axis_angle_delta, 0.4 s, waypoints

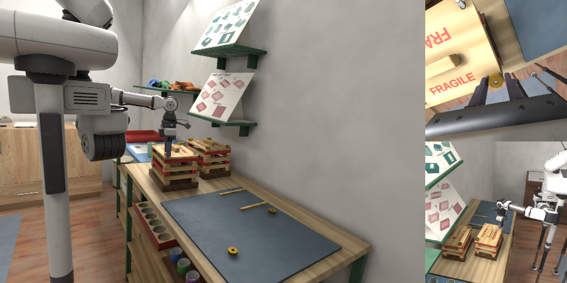R 546 226 186, 0 -1 -100, -23 -97 1, 37. Base. Camera 116 -753 490, 55 80 -21, 83 -55 9

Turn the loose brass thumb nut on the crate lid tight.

position: 0.0 0.0 0.0; rotation: 0.01 0.00 1.00 53.2
base: 0.0 0.0 0.0
